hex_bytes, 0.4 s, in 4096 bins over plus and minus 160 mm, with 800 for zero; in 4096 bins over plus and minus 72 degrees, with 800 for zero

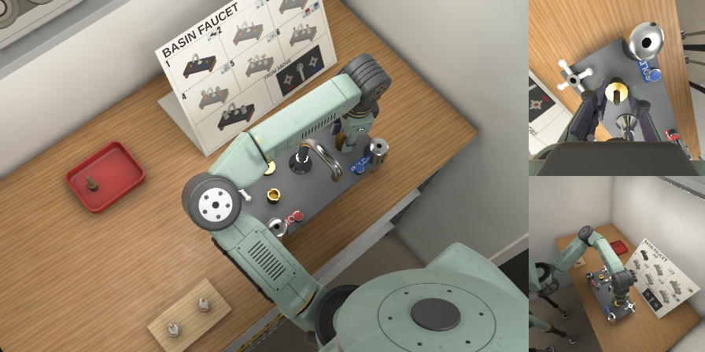R 234 1212 595, 0 100 0, 22 0 -97, 34. Base. Camera 1328, 4 92 38, 100 -5 0

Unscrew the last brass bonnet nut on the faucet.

80080080080080081BA23800800800
